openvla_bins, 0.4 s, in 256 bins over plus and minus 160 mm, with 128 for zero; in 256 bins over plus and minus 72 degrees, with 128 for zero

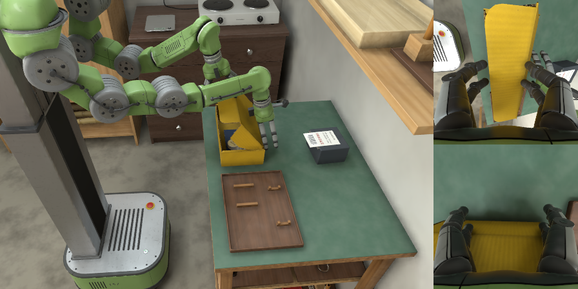R 191 -49 1255, 22 65 73, 10 73 -68, 126, tips 18 -73 147, 18 73 147, -18 73 147, -18 -73 147. L 28 -183 1212, 26 70 67, 96 -24 -12, 64, tips 19 40 147, 18 -40 147, -18 -40 146, -18 37 145. Base. Camera 894, 0 -73 -68

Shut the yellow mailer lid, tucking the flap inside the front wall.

128 128 128 128 128 128 255 128 128 128 128 128 128 128 129 128 128 128 127 125 150 148 128 128 128 130 128 128 128 128 128 128 128 128 128 128 131 129 128 128 128
